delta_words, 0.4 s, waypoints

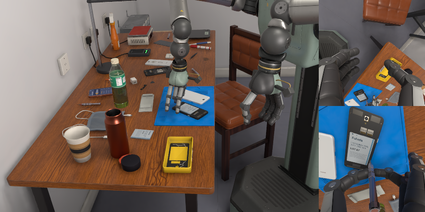R 27 705 1275, -6 100 3, -40 0 -91, 5, tips 0 -13 129, 23 81 144, 0 10 131, -23 81 144. L 245 553 862, -16 98 -8, -90 -18 -40, 52, tips 0 36 145, 23 -34 146, 0 -34 146, -23 -34 146. Base. Camera 770, -4 49 87, 100 8 0

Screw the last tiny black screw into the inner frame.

R right 3 up 1 near 1 ccw 55 close 5t500521483i500501499m500467468r500501500 L right 0 close 1t500500500i500500500m500500500r500500500 B500500500
